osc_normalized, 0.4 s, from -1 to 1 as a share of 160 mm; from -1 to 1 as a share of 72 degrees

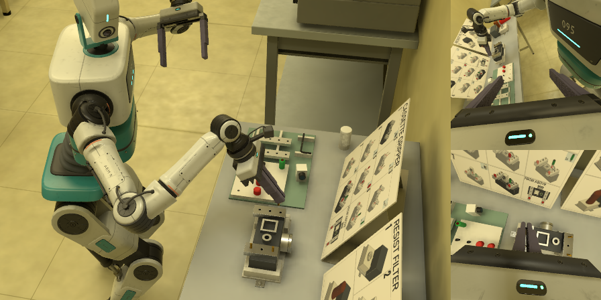R 547 -403 112, 53 -10 -84, -19 -98 0, 4. L 303 60 261, 1 -78 -63, -92 25 -32, 128. Base. Camera 368 -1552 1269, 3 76 -65, 100 -5 -2

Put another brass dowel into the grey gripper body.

[0.023, -0.074, -0.038, 0.002, 0.000, -0.003, 1.00, 0.000, 0.000, 0.000, 0.000, 0.000, 0.000, -1.00, 0.000, 0.000, 0.000]
